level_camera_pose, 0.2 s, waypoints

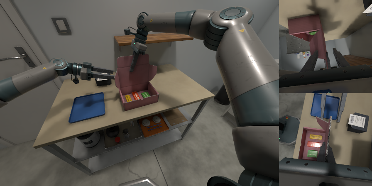R -53 286 571, -32 94 -11, -33 0 94, 3. L -172 301 535, 89 34 32, -33 0 94, 63. Base. Camera 488, 0 65 76, 100 0 0
R487571393468594489467500594003 L457575384589534532467500594063 B500500500

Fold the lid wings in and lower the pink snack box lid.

R487572393468594489468500595000 L464575384589534531467500595064
